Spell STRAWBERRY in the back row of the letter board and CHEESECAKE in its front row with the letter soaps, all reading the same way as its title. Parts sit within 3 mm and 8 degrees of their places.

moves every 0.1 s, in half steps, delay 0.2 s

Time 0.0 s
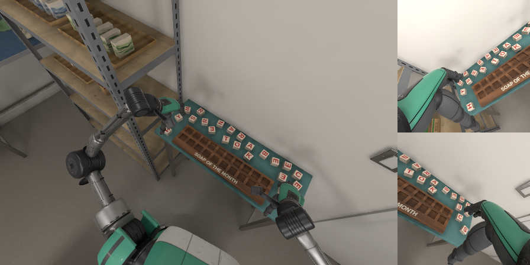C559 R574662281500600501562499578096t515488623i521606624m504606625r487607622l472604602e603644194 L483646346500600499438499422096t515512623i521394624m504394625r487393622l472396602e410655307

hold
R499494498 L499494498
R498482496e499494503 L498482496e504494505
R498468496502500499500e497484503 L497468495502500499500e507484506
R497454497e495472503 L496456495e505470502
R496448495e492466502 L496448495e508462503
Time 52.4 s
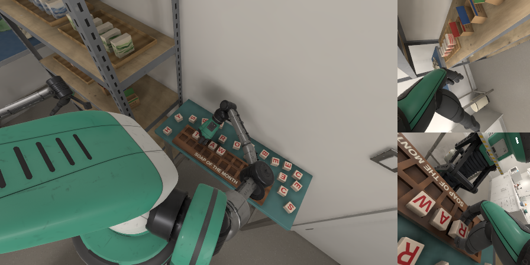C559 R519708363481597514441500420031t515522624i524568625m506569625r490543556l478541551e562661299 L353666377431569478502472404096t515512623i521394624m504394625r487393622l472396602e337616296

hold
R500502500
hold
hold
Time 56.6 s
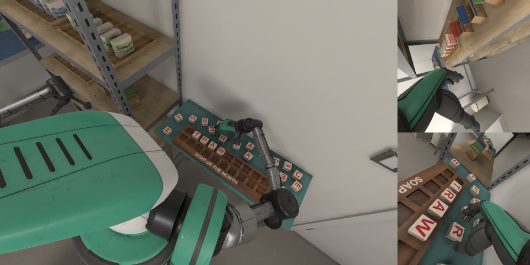C559 R543709368500600500416500555051t515513624i524580626m506580625r490540566l478539559e576660275 L353666377431569479502472404096t515512623i521394624m504394625r487393622l472396602e337616296

R500512500t500504500i500494500m500495500
Rt500504500i500494500m500495500
Rt500504500i500494500m500495500
Rt500505500i500493500m500495500
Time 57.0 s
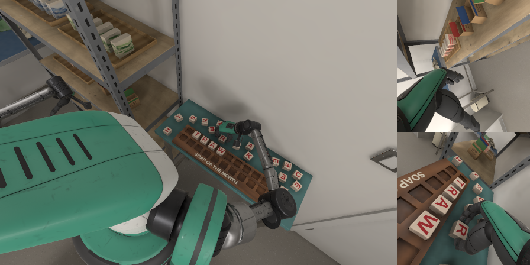C559 R543714368500600500416500554038t515519624i523572626m506573625r490540566l478539559e575661275 L353666377431569478502472404096t515512623i521394624m504394625r487393622l472396602e337616296

R500498500t501500500i500499500m500494500
R500488500t501505499i500497499m500498499
R500474500t501511498i499495498m500497498r500500498l501500498
R500458500t501518496i499492497m500496497r500500497
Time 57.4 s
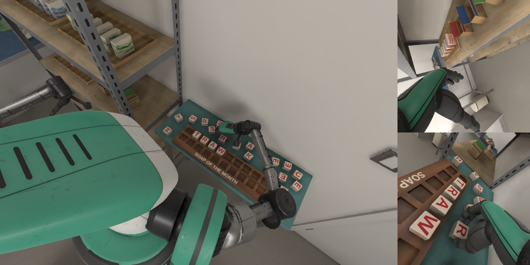C559 R542714368500600500416500554033t515520625i524568626m507568626r490540566l478539559e575661275 L353666377431569479502472404096t515512623i521394624m504394625r487393622l472396602e337616296

R503448497i499492498m499494498l501501497
R509450484i499491498r500500497
R520458467m499493498r500500497l501501498e520472470
R536474444499502501500m500493498r500500497l500500498e527468443
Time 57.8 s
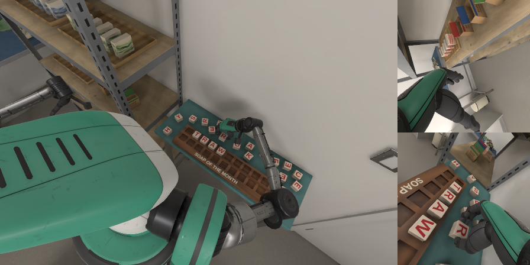C559 R543707368500600500416500554031t515522624i524568625m507568625r490540564l479539557e577659275 L353666377431569478502472404096t515512623i521394624m504394625r487393622l472396602e337616296

R550486423499504501500
R557496411500504500500r500500497l500500498
R561496406500504500500
R561500403499504499500t501515497r500501497l500501498
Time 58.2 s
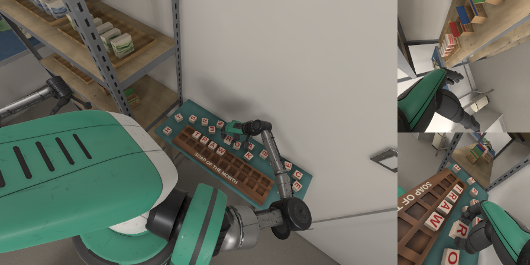C559 R549701358500600500417500555031t515522624i524568626m506568625r490540561l479540554e581653264 L353666377431569478502472404096t515512623i521394624m504394625r487393622l472396602e337616296

R561500406499504499500
R555500412499504499500
R550502423499504501500r499501499l500501499
R538512442
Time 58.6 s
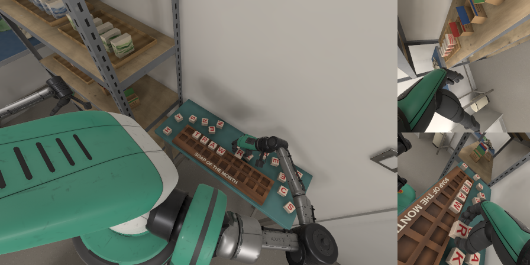C559 R562701339500600500418500557031t515522624i523568626m506568625r490541558l478541552e585640245 L353666377431569478502472404096t515512623i521394624m504394625r487393622l472396602e337616296

R524524462499502499500
R512528481r500501499
R505524494
R500516500499500501500
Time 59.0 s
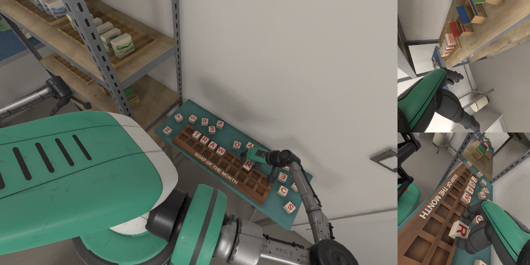C559 R569703326500600500419500559031t515522624i523568626m506568625r490542557l478542551e584628236 L353666377431569479502472404096t515512623i521394624m504394625r487393622l472396602e337616296

R499510501
R500504500
hold
hold
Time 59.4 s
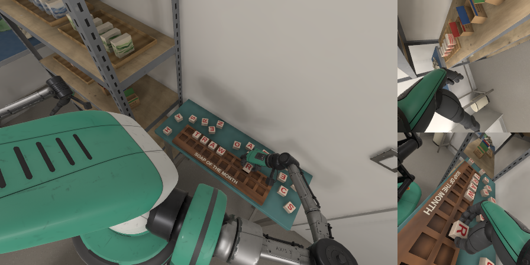C559 R570707325500600499420500559031t515522624i523568626m506568625r490542556l478542551e584630236 L353666377431569479502472404096t515512623i521394624m504394625r487393622l472396602e337616296

hold
R499504499
R499508499
R499512499
R500514500
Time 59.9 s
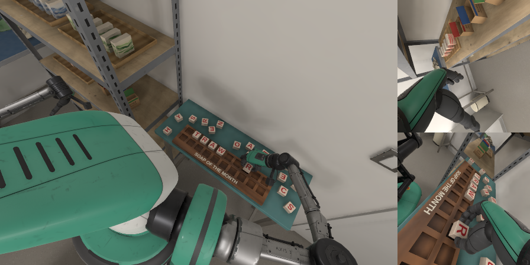C559 R570707325500600499420500559031t515522624i523568626m506568625r490542556l478542551e584630236 L353666377431569479502472404096t515512623i521394624m504394625r487393622l472396602e337616296

R500516500
R501514501
R501508501501502499500
hold
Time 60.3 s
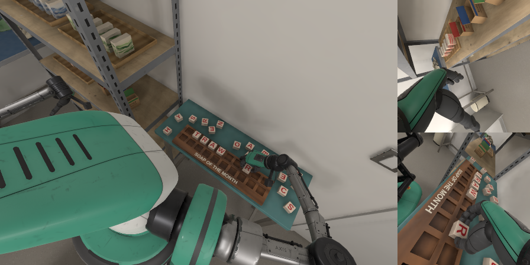C559 R570710325500600499420500559031t515522624i523568626m506568625r490542556l478542551e584631237 L353666377431569479502472404096t515512623i521394624m504394625r487393622l472396602e337616296

R499498499500500500500
hold
hold
R500500500t500512498i499493499m500495499
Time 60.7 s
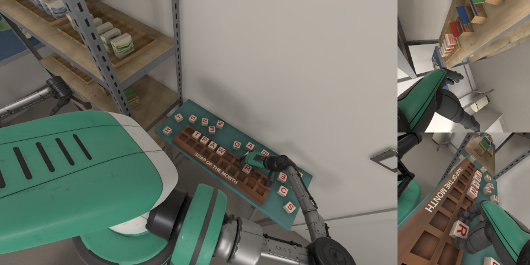C559 R570711325500600500420500560031t515522624i523568626m506568625r490542556l478542551e584631237 L353666377431569479502472404096t515512623i521394624m504394625r487393622l472396602e337616296

R500502500t500504500i500498500m500498500
Rt500499500i500501500m500501500
R500500500t500499500i500502500
R500494500t500499500i500502500m500502500
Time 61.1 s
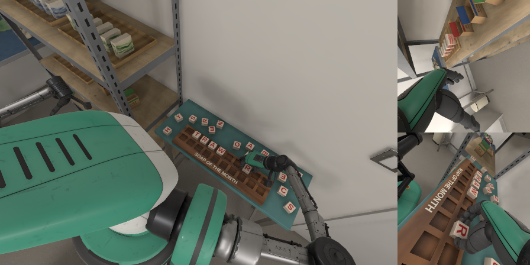C559 R570711325500600500420500560033t514520625i524568626m507569626r490542556l478542551e584631237 L353666377431569479502472404096t515512623i521394624m504394625r487393622l472396602e337616296

R500484500t500498500i500503500m500503500
R500472500t501495500i500507500m500507500r500499501l500499501
R501466499t501492500i500511500m500510500r500497503l500500503
R511468488500492500500t501495500r500498506l501498505
R522472477500480500500i500505500l500499503
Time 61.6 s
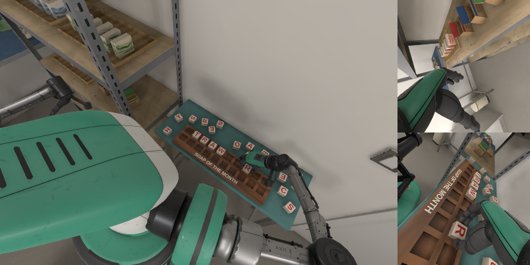C559 R570708325500600500420500560040t514518625i524572626m507572626r490542556l478542551e584630236 L353666377431569478502472404096t515512623i521394624m504394625r487393622l472396602e337616296

R540484461500466500500r500500503l501497504
R555494447500456500500r500500502
R565500437499448499500r500500502l501499503
R567502434499446499500r500500502
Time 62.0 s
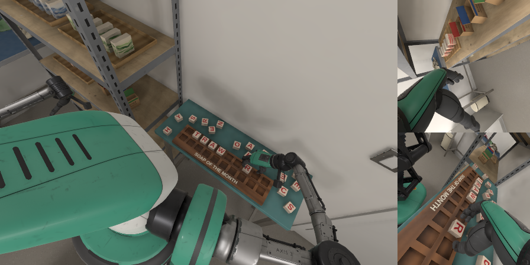C559 R574703321500600500413500549053t515513625i524581626m507580626r490540562l478540556e583627235 L353666377431569479502472404096t515512623i521394624m504394625r487393622l472396602e337616296

R569502433499444499500r500500502
R569502430499442499500r500500502l500501501
R569500430499442499500
R567502431499442499500
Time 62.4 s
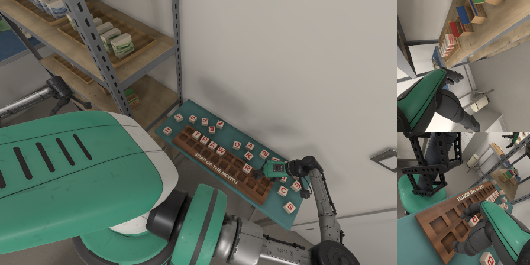C559 R586703310500600500402500519053t515513625i524581626m507581626r490540564l479539559e584628235 L353666377431569479502472404096t515512623i521394624m504394625r487393622l472396602e337616296

R569502433497444497500
R567502431497444497500
R563502436497446497500
R556502443497452497500
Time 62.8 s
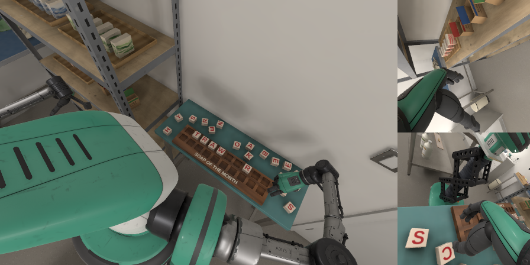C559 R601703294499600501403500475053t515513625i524581626m507581626r490540566l479539559e584630237 L353666377431569479502472404096t515512623i521394624m504394625r487393622l472396602e337616296

R543514458499464499500
R529524472499476499500
R515528487
R506524497
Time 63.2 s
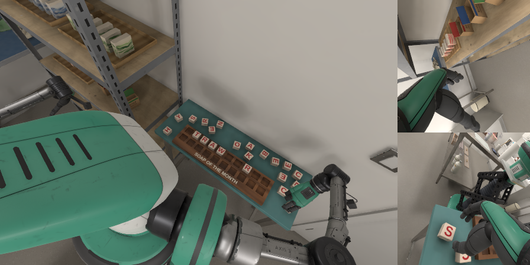C559 R613704283499600500416500445053t515513625i524581626m507581626r490540566l479539559e584632238 L353666377431569479502472404096t515512623i521394624m504394625r487393622l472396602e337616296

R501516499
R500510500
hold
hold
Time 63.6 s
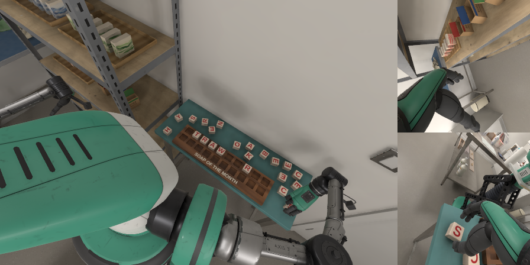C559 R615708281499600500419499441053t515513625i524581626m507581626r490540566l479539559e584634239 L353666377431569478502472404096t515512623i521394624m504394625r487393622l472396602e337616296

hold
R499514499t500505500i500495500m500494500
R500528497
R500526497t500505500i500494500
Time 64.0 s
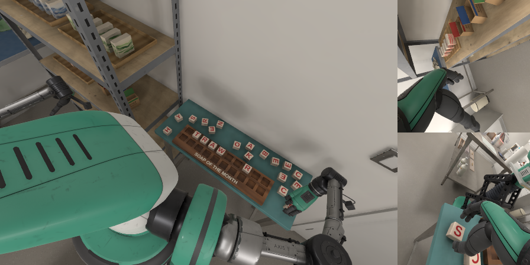C559 R615709281500600500419500441053t515513625i524581626m507580626r490540566l479539559e584634239 L353666377431569479502472404096t515512623i521394624m504394625r487393622l472396602e337616296

Rt500505500i500493500m500494500
R500502500i500493500m500494500
Rt500504500i500492500m500494500
Rt499505500i500492500m500494500
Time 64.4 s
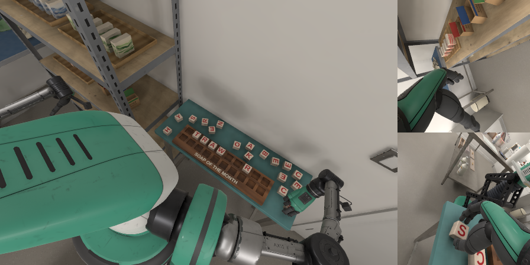C559 R614713281500600500419499441039t516519625i524573626m507573626r490540566l479539560e584636239 L353666377431569479502472404096t515512623i521394624m504394625r487393622l472396602e337616296

R500496500t499500499i500497499m500494499
R500488500t500506499i500496499m500498499
R500476500t501513497i499495498m500497498r500501498l500500498
R500458500t502519496i499493498m499496498r500500497l501500497
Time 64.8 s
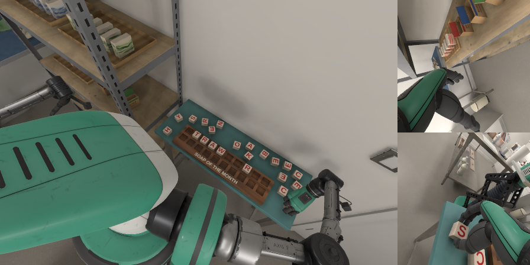C559 R614713281500600500419500441034t515519625i524567626m507567626r490540566l479539559e584636239 L353666377431569479502472404096t515512623i521394624m504394625r487393622l472396602e337616296

R497446503t502517497m499494498
R486448512500508500500i499491498m499493498r500500497l501501497
R471460525500520500500r500500497
R449476543500536500500l500500498
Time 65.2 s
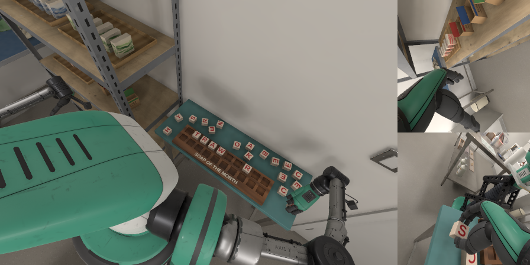C559 R614706281500600500419500441031t515522624i524568626m506568625r490540563l479539557e584632238 L353666377431569479502472404096t515512623i521394624m504394625r487393622l472396602e337616296

R432488557501548501500r500500497l500500498
R420496568500556503500
R417498570500560503500r500501497l500501498
R415500573501560501500
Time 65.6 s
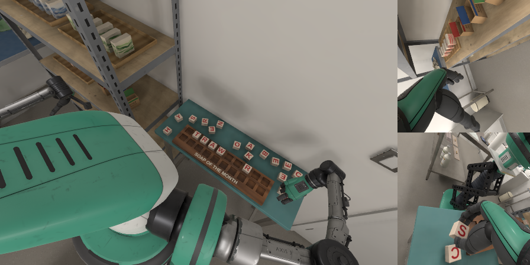C559 R603700290501600500406501465031t515521624i524567626m506568625r490540560l479540554e584629236 L353666377431569478502472404096t515512623i521394624m504394625r487393622l472396602e337616296

R415500573503560503500
R415498573503562503500r500501499l500501498
R415498573503562503500
R413498572501562501500
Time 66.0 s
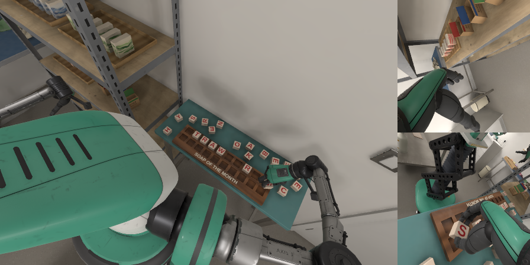C559 R586700305500600499400500506031t515521624i524567626m506568625r490541557l479541552e583626235 L353666377431569479502472404096t515512623i521394624m504394625r487393622l472396602e337616296

R413500572501560501500r499501499
R413500575503560503500
R413500575503560503500
R415500573501560501500
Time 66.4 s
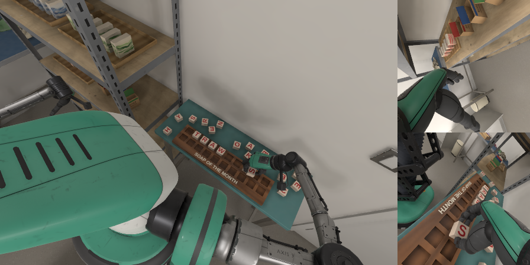C559 R569700319500600499411501546031t515521624i524567626m506568625r490542556l478542551e583624234 L353666377431569479502472404096t515512623i521394624m504394625r487393622l472396602e337616296

R412498573501560501500
R412498573503560503500
R410498575503560503500e503574549
R412500573501560501500
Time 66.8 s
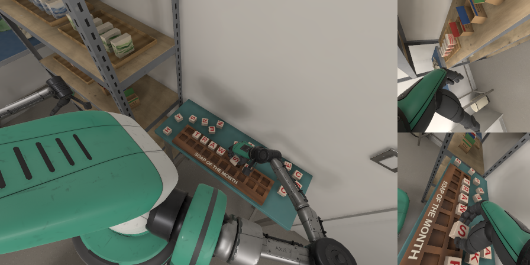C559 R551700334500600498438502578031t515521624i524567626m506568625r490542556l478542551e584630237 L353666377431569479502472404096t515512623i521394624m504394625r487393622l472396602e337616296

R410498575501560499500
R413500575501560499500
R413500578503562500500
R415500576503562500500
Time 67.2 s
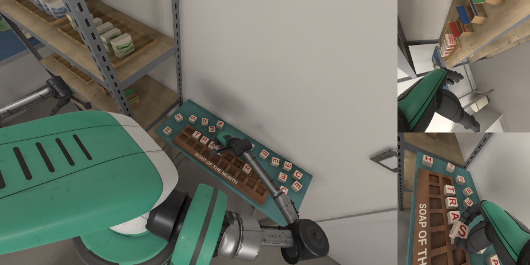C559 R534701349499600498476502597031t515521624i524567626m506568625r490542556l478542551e583648250 L353666377431569479502472404096t515512623i521394624m504394625r487393622l472396602e337616296

R413500575501562499500
R413500575499560499500
R413500575499560499500e395546632
R419500569501556499500e395526618
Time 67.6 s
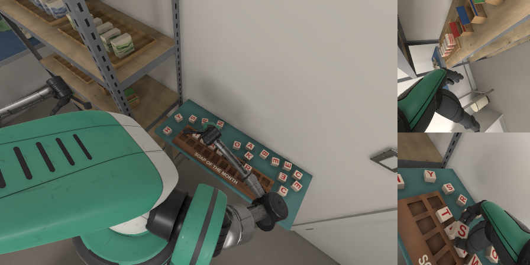C559 R517700364499600499518501598031t515521624i524567626m506568625r490542556l478542551e571668274 L353666377431569479502472404096t515512623i521394624m504394625r487393622l472396602e337616296

R427500560501550499500
R445510544501538499500
R464522529501524499500
R485528513500512500500
